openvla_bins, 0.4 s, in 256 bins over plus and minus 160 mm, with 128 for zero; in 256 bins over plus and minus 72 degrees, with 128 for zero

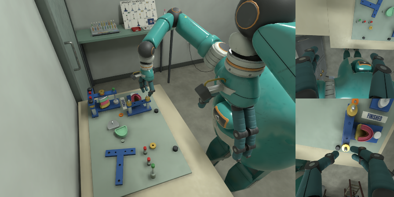R -3 -36 891, 2 75 66, -52 -56 65, 29, tips 0 -23 145, 12 21 146, -12 25 147. L 162 59 383, 2 75 66, -30 -63 72, 126, tips 0 75 145, 12 -74 147, -12 -74 147. Base. Camera 707, -2 -75 -66

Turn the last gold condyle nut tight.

128 128 128 128 122 123 66 128 128 128 128 129 128 128 128 128 128 128 128 128 128 128 255 128 128 128 128 128 128 128 128 128 128 128 128
